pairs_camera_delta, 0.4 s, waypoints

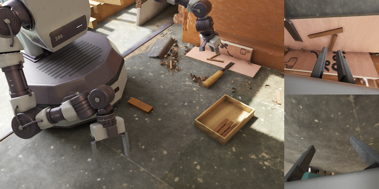R -103 226 909, 13 97 22, 84 -23 49, 104. L 413 -240 1443, 46 49 74, -54 -52 67, 26. Camera 862, -10 -74 -66

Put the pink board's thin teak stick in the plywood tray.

R: position x=+0 y=+0 z=+0 | L: position x=+12 y=+20 z=+25 rotation rx=+0.0 ry=+0.3 rz=+0.4
